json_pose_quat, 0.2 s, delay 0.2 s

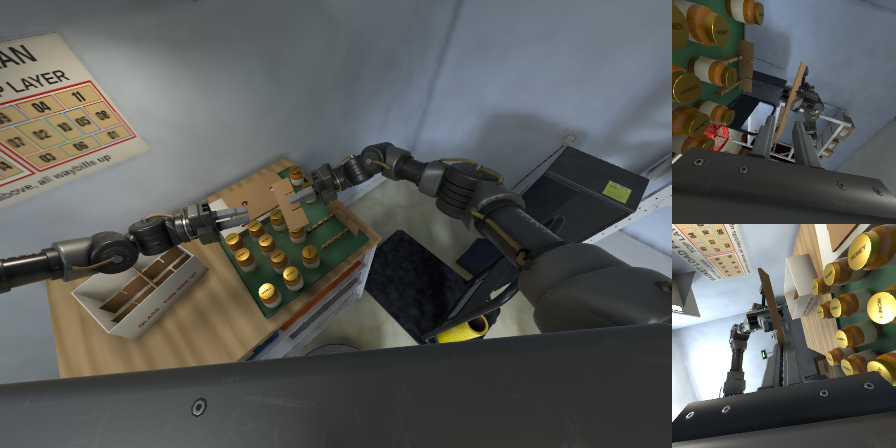R 554 79 241, -33 93 -19, 9 -17 -98, 2. L 512 215 241, 34 -93 -15, 9 -12 99, 25. Base. Head -5 55. Camera 122 -6 729, 57 -5 -82, -8 -100 0
{"right": {"position": [0.554, 0.079, 0.241], "rotation": [0.630, -0.758, -0.140, 0.100], "gripper": 0.002}, "left": {"position": [0.512, 0.215, 0.241], "rotation": [0.645, 0.743, 0.150, 0.100], "gripper": 0.025}, "base": [0.000, 0.000, 0.000], "head": [-0.081, 0.959]}

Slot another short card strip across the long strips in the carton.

{"right": {"position": [0.546, 0.094, 0.249], "rotation": [0.698, -0.699, -0.109, 0.110], "gripper": 0.000}, "left": {"position": [0.518, 0.179, 0.249], "rotation": [0.698, 0.699, 0.111, 0.112]}}
